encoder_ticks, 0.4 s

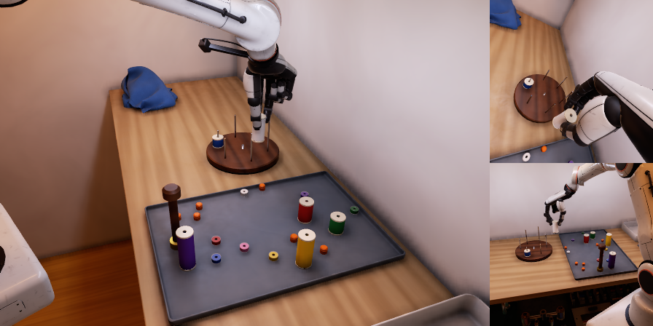R joints 14 29 83 21 54 -80, 745 -59 185, -1 -1 -100, 86 52 -1, 26, tips 22 44 176, 34 92 177, 9 90 178, -15 61 79, -31 59 72. Torso joints 521. Base. Camera 112 -676 603, 58 62 -53, 73 -68 1
2207,2374,2992,2289,2665,1143,26,22,44,176,34,92,177,9,90,178,-15,61,79,-31,59,72,521,0,0,2048

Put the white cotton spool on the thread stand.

2153,2401,2947,2272,2654,1211,11,23,52,174,33,88,176,9,84,176,-15,62,79,-30,59,73,521,0,0,2048
